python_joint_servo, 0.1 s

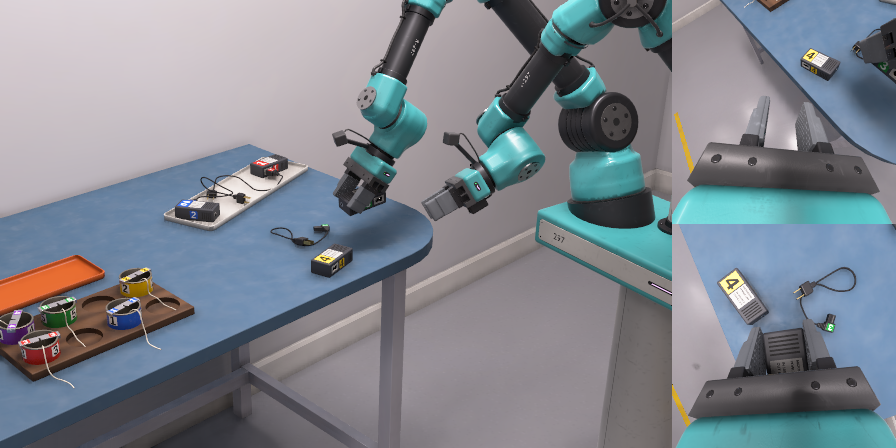R joints 10 27 116 71 -16 86, 574 -353 107, 60 -11 -80, -3 -99 12, 45. L joints -47 48 118 47 -47 124, 519 -153 147, 83 -29 -48, -47 -83 -32, 35. Camera 1596 1137 875, -50 -76 -41, -83 55 0
right.servo_j([0.170, 0.473, 2.020, 1.247, -0.287, 1.500])
right.gripper.move(0.045)
left.servo_j([-0.823, 0.838, 2.065, 0.821, -0.819, 2.171])
left.gripper.move(0.035)

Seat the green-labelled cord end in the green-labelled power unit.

right.servo_j([0.215, 0.460, 1.980, 1.536, -0.280, 1.165])
right.gripper.move(0.035)
left.servo_j([-0.853, 0.877, 1.996, 0.893, -0.803, 2.143])
